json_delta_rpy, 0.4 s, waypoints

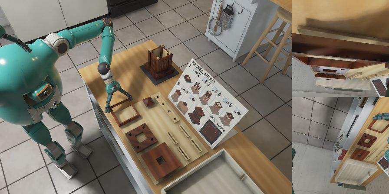R 209 -54 566, 26 0 -96, 0 100 0, 126, tips 0 -75 146, 12 74 147, -12 74 147. L 421 277 50, 59 -20 -78, 27 96 -4, 126, tips 0 73 146, 12 -81 143, -12 -104 128. Base. Camera 1005 -289 1194, -35 49 -80, 82 57 0

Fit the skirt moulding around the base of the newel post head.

{"right": {"position": {"x": 0.4, "y": 0.4, "z": 0.0}}, "left": {"position": {"x": 19.0, "y": 25.6, "z": 23.2}, "rotation": {"roll": -0.1, "pitch": -0.8, "yaw": 0.1}, "thumb": {"thumb_x": 0.0, "thumb_y": -23.1, "thumb_z": 5.6}, "index": {"index_x": 0.0, "index_y": 31.9, "index_z": 9.4}, "middle": {"middle_x": 0.0, "middle_y": 0.1, "middle_z": -0.3}}, "base": {"forward": 0.2, "left": -0.1, "turn_left": 0.0}}
